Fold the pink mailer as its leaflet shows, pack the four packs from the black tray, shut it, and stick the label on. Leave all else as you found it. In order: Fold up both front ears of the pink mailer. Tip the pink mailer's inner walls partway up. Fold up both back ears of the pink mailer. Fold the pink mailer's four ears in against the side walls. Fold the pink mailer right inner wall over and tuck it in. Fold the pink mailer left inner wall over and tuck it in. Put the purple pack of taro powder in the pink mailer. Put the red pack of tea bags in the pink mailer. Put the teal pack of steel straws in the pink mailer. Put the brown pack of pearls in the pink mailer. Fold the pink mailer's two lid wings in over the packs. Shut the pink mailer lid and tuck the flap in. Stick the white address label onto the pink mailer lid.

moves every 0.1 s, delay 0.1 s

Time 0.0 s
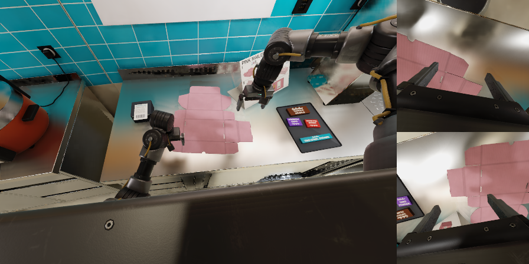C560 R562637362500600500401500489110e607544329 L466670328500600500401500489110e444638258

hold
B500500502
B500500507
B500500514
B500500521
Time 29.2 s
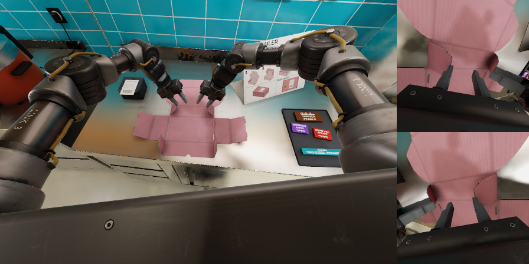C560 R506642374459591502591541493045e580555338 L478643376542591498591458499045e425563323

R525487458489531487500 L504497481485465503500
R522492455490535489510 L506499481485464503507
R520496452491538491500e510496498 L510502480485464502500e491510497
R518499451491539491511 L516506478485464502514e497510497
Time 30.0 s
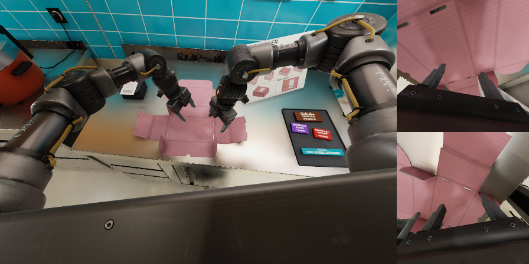C560 R521637338488599502546507411083e586548337 L491647359538593498547482586079e419572321

R498505452496538492500e461487506 L531521476487468501500e512517495
R496505457497533493500e457483505 L527518479489472500500e517524493
R498503474498520495500 L516511487493483500500
R499502489
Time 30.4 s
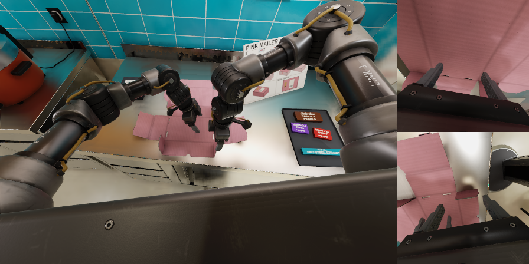C560 R520639320499600501499501400090e573544339 L503655350538593499508498600090e426582319

L502501500
L501500501500500500500
hold
R499507499 L499503500
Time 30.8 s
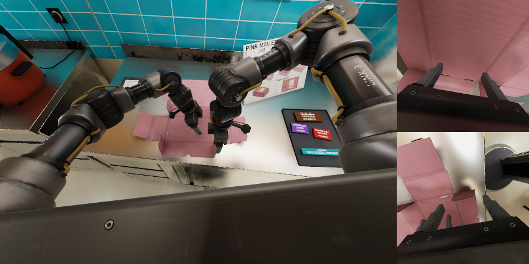C560 R520640319500600500496500400090e570544339 L503656350537593498505500600090e427584317

R499522500 L500511500
R500533500 L500515500
R501534501 L500512501
R501526502 L500509501
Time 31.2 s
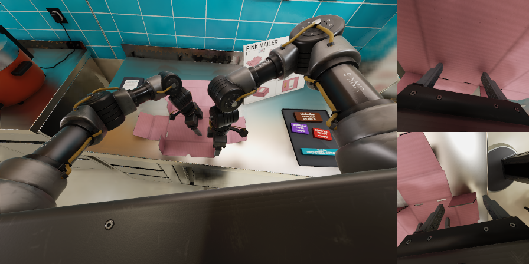C560 R520649319500600500496500400090e570550339 L503660350538593498505500600090e428586317

R501516503 L500508500
R500507503 L501508499
L502511499
R500500503 L502513499
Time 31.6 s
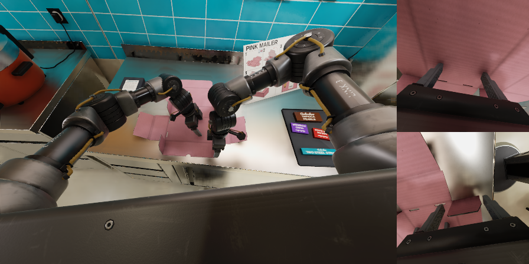C560 R521655320500600500496500400090e571557339 L503661351538593498505500600090e429587317

R501498506 L502514499
R501494509
R501489511 L503514499
R501484514
